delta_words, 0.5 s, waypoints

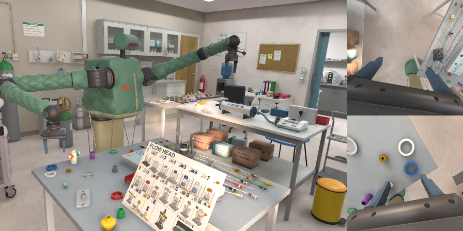R -616 537 1283, 0 100 0, -94 0 -33, 76. L 414 94 1833, 0 100 0, -66 0 -75, 110. Base. Camera 642, 1 23 97, 100 -5 0

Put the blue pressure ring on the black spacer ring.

R left 22 down 55 near 9 cw 3 L right 1 near 1 tipaway 0 B500500500
